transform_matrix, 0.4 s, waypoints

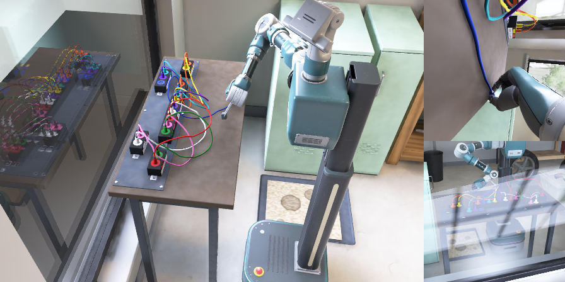R 300 -408 11, -47 -59 -66, 76 -65 4, 1, tips 14 36 123, 16 59 124, 7 45 63, -10 42 56, -22 42 51. Base. Camera 196 1061 1120, 12 -72 -69, -99 -16 0
matrix: 0.451 0.760 -0.467 0.300 0.485 -0.649 -0.587 -0.408 -0.749 0.038 -0.661 0.011; gripper: 0.001; thumb: 0.014 0.036 0.123; index: 0.016 0.059 0.124; middle: 0.007 0.045 0.063; ring: -0.010 0.042 0.056; little: -0.022 0.042 0.051
base: 0.000 0.000 0.000

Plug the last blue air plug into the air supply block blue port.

matrix: 0.471 0.757 -0.454 0.307 0.498 -0.652 -0.571 -0.410 -0.728 0.042 -0.684 0.035; gripper: 0.000; thumb: 0.017 0.054 0.116; index: 0.019 0.042 0.118; middle: 0.006 0.045 0.063; little: -0.021 0.042 0.051
